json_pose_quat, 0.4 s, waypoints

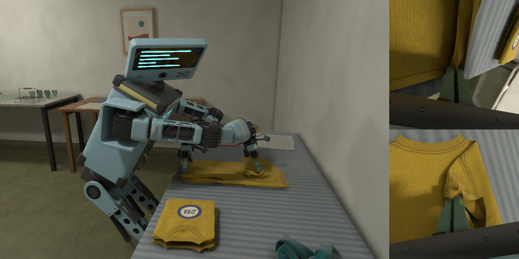R 609 11 816, 33 -49 -81, -9 -87 49, 2. L 260 -59 811, 0 -71 -70, 0 -70 71, 3. Base. Camera 497 -1236 1388, -15 95 -29, 99 16 -1
{"right": {"position": [0.609, 0.011, 0.816], "rotation": [0.258, 0.951, 0.001, 0.172], "gripper": 0.002}, "left": {"position": [0.260, -0.059, 0.811], "rotation": [0.385, 0.923, -0.002, 0.001], "gripper": 0.003}, "base": [0.000, 0.000, 0.000]}

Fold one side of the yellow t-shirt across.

{"right": {"position": [0.609, 0.028, 0.813], "rotation": [0.233, 0.954, 0.000, 0.189], "gripper": 0.012}, "left": {"position": [0.260, -0.060, 0.811], "rotation": [0.383, 0.924, -0.002, 0.001], "gripper": 0.013}, "base": [-0.001, 0.000, 0.000]}
